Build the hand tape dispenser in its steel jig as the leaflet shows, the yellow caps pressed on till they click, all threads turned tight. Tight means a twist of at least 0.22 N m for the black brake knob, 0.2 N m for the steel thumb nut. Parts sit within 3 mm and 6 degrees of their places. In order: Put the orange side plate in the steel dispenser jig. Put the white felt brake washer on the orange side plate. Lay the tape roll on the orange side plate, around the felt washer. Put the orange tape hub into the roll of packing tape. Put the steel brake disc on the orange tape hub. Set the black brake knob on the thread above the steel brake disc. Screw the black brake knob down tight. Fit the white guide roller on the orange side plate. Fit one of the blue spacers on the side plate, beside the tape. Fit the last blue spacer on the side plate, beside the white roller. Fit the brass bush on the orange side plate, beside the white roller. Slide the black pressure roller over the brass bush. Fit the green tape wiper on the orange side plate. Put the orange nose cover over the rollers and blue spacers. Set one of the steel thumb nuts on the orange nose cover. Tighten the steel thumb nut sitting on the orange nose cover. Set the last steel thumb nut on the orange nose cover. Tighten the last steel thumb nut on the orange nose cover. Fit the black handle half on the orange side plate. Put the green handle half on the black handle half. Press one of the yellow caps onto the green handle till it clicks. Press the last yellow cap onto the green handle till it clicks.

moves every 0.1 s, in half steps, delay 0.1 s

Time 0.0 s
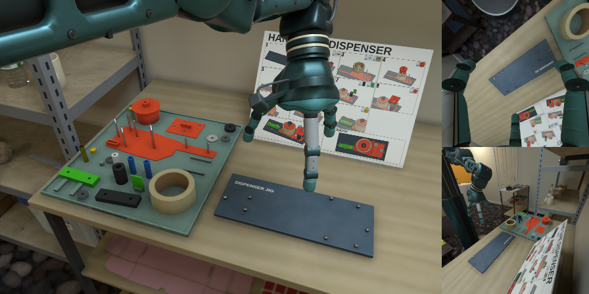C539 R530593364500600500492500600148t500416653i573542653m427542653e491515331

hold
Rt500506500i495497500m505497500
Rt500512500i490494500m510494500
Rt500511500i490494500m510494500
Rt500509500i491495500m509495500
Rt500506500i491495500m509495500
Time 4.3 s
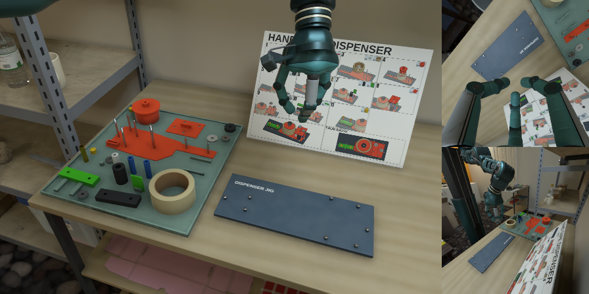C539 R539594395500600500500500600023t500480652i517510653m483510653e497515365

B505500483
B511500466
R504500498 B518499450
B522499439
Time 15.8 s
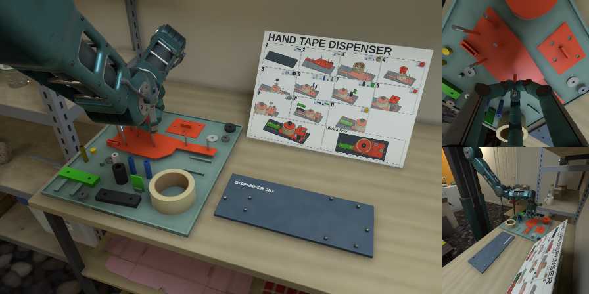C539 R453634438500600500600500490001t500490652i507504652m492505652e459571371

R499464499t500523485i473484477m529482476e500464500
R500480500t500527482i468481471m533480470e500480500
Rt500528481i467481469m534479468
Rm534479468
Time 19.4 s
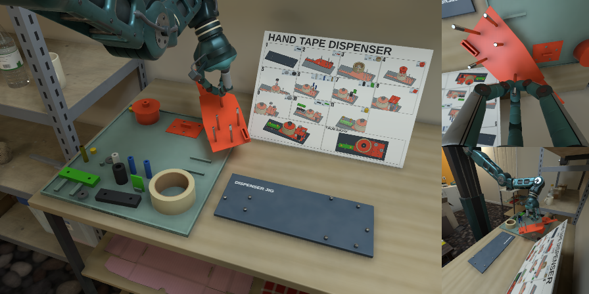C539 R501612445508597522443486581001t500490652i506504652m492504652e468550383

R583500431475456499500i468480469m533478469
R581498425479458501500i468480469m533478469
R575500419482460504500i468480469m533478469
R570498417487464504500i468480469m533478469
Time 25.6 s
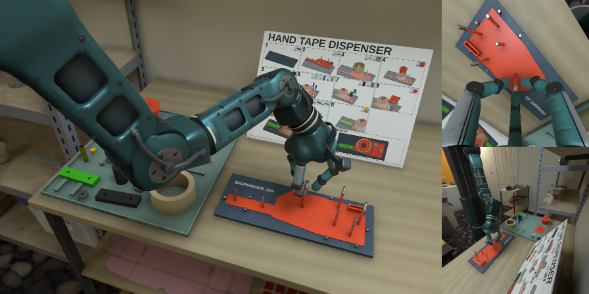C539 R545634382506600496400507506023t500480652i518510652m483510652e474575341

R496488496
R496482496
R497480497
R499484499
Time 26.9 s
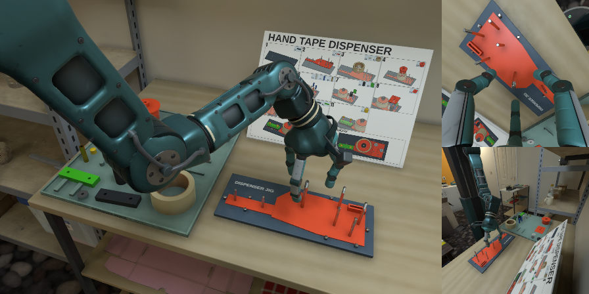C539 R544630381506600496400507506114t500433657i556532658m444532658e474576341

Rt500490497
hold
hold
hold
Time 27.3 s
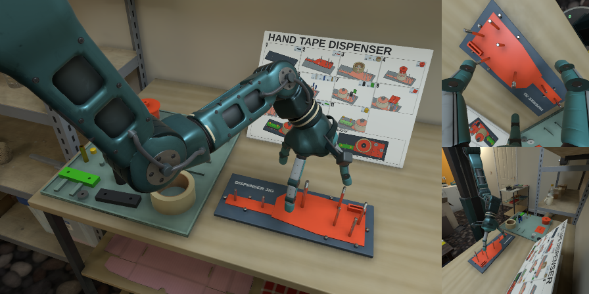C539 R544630381506600496400507506148t500416653i573542652m428542652e474576341

hold
R497486503t500509500i495497500m505497500
R490474507499496501500t500512500i490494500m510494500
R476470521499486501500t500511500i490494500m511494500
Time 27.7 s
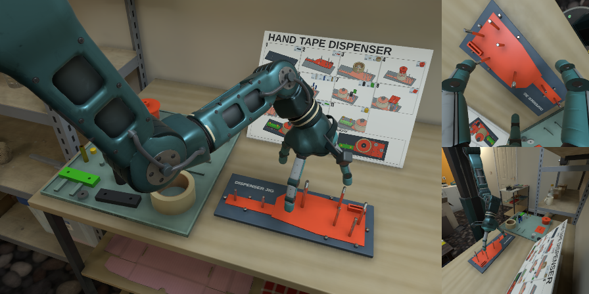C539 R544629382506600496400507506148t500417653i572541652m428541652e474576341

R461474537500476503500t500508500i490494500m510494500
R445484555500468503500t500505500i490494500m510494500
R436494569499462504500t500505500i490494500m510494500
R435500576499458504500t500505500i490494500m510494500
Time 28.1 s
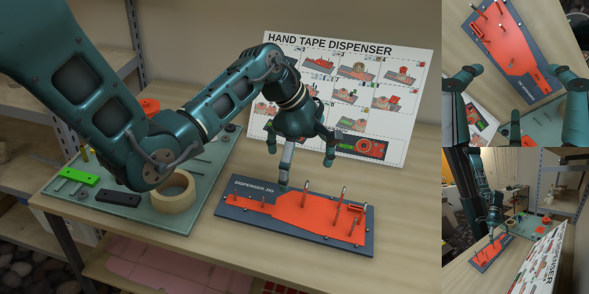C539 R536624389506600496401505490119t500431653i559534653m442534653e471576342

R438500579501456504500t500507500i490494500m510494500
R438500579501458504500t500508499i490494500m510494500
R439500581501458504500t500508499i490494500m510494500
R439500581501460504500t500509500i490494497m510494496
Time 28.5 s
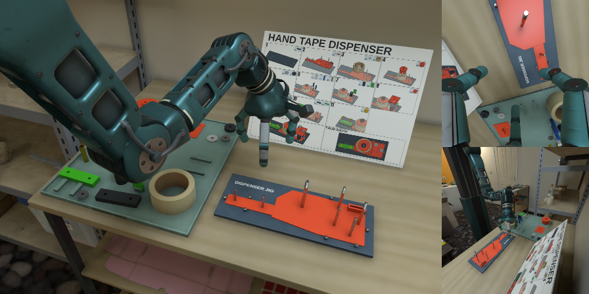C539 R521624408504600497410502456092t500440653i545526653m455526652e467575348

R442500581501462504500t500509500i490494492m510494491
R443500582501462504500t500509500i490494488m510494487
R442498584503464503500t500510499i489494487m510494488
R442500584503466503500t500512493i492495491m504498493
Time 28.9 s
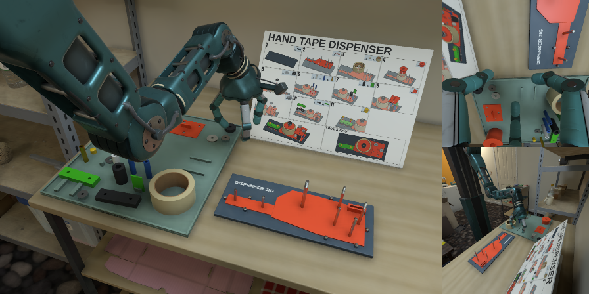C539 R509624423502600498424500435068t500449652i533519645m467519644e466573354

R442498581503468503500t500512489i497498495m504498496
R446484574503470503500t500512486i498499498m503498498
R452470566503474503500t500510491m499500500
R466456549503482503500t500507500i492495497m506497497
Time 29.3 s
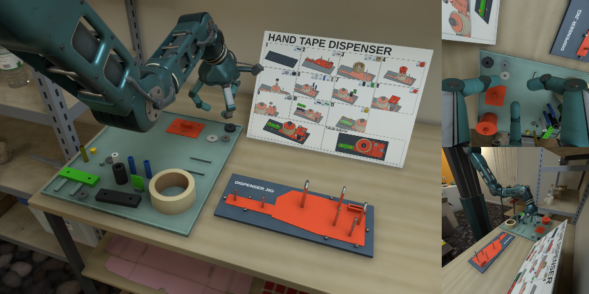C539 R497623440501600499442500419047t500465642i526515636m473515637e465567364

R481450529501490501500t500496504i499500500m501499500
R493460513t500499498
R497476503t500501495
Rt500503496i497498499m504498499
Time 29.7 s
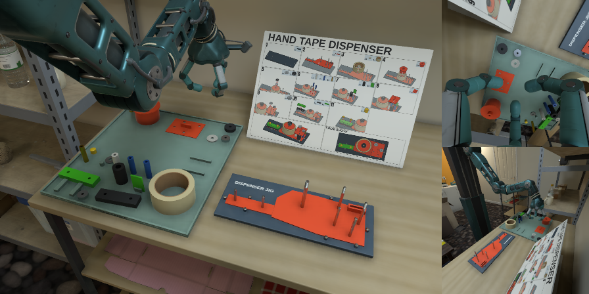C539 R492614448500600500449500414042t500467641i523513636m476514636e464564370

R500502500t500508496i488493493m512493493
Rt500502499i500500501m499500500
Rt500500501i504503502
R501500499t500497501
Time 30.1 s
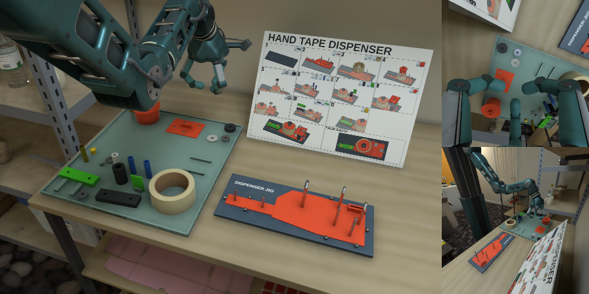C539 R492613448500600500449500414027t500474635i517510632m483510633e464564370

hold
hold
hold
R500502500
R500508500e500506500
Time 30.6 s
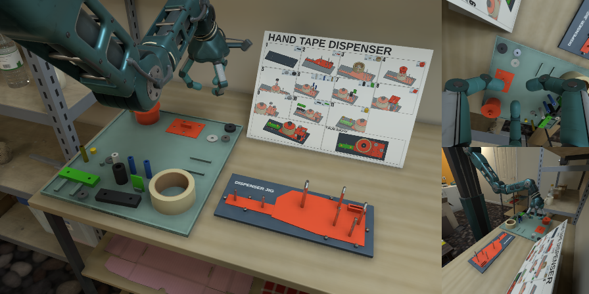C539 R492613448500600500449500414040t500471636i525514636m476514636e464564370

R500520500e500520500
R500532500e500534500
R500544500e500542500
R500552500e500544500
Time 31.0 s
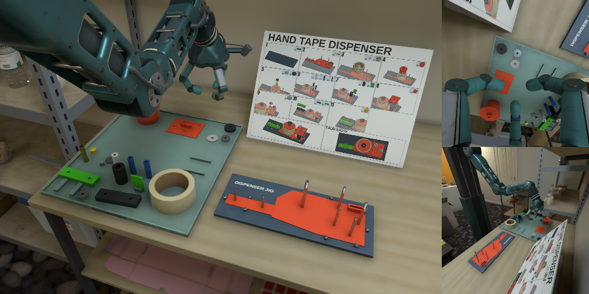C539 R492617448500600500449500414041t500471636i525514636m475514636e464568370

R500552500e500544500
R500546500e500542500
R500540500e500542500
R500540500e500542500
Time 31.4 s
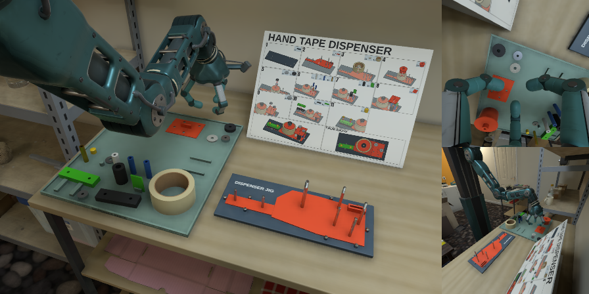C539 R492628448500600500449500414041t500471636i525514636m475514636e464577369

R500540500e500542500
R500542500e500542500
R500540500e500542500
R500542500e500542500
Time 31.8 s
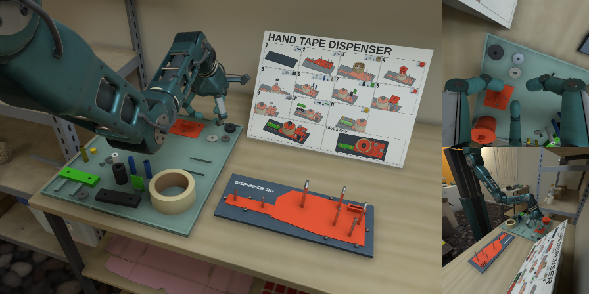C539 R492638448500600500449500414041t500471636i525514636m475514636e464588369

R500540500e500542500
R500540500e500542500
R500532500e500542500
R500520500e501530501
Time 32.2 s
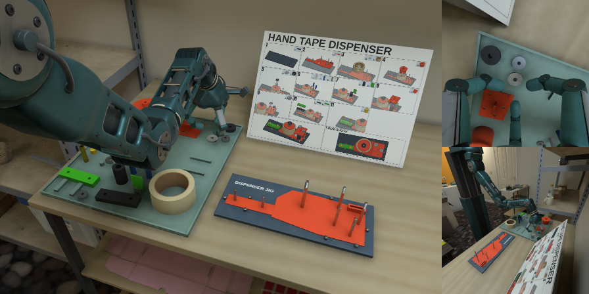C539 R492646448500600500449500414041t500471636i525514636m475514636e464595370

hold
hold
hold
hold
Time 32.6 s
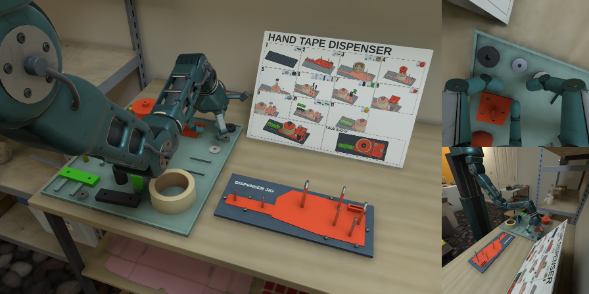C539 R492648448500600500449500414041t500471636i525514636m475514636e464599370

R501496496500506500500
R503490489500516500500
R503492480500528500500
R503498472500538500500
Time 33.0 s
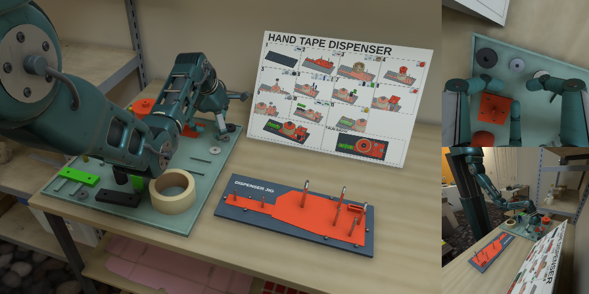C539 R492647447500600500445500417041t500471636i525514636m475514636e464599369

R505500468500546500500
R506500466500550500500
R506500469500548500500
R505502473499540499500
